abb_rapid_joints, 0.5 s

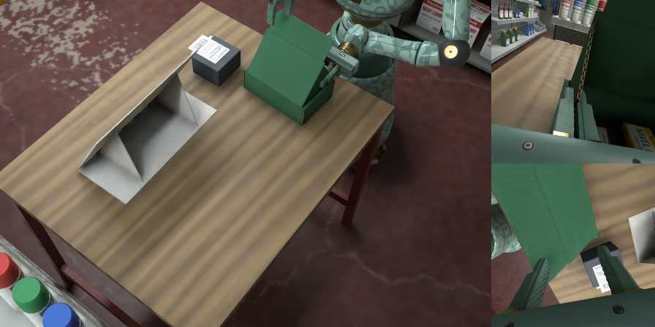R joints 94 14 -69 87 132 -140 40, 519 -50 291, 10 -1 -99, 99 -13 10, 60. L joints 49 33 -92 111 -16 -98 131, 508 111 107, 100 -2 -9, -2 -100 3, 2. Torso joints 312. Base. Camera 1593 639 1459, -44 -33 -84, -61 80 1
T_ROB_R: MoveAbsJ [94.4,14.5,-68.7,86.5,132.4,-139.6,39.6], vmax, fine, tool0;
T_ROB_R: g_MoveTo 59.8;
T_ROB_L: MoveAbsJ [48.7,33.5,-92.0,111.2,-16.1,-97.8,131.3], vmax, fine, tool0;
T_ROB_L: g_MoveTo 1.9;
Set_torso [312.1];
Set_base [0.0,0.0,0.0];

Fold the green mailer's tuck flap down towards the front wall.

T_ROB_R: MoveAbsJ [84.2,14.4,-68.9,95.5,119.6,-136.9,40.2], vmax, fine, tool0;
T_ROB_L: MoveAbsJ [48.7,33.4,-91.8,111.2,-15.9,-98.0,131.1], vmax, fine, tool0;
T_ROB_L: g_MoveTo 0.0;
Set_torso [311.2];
Set_base [0.0,0.2,0.0];
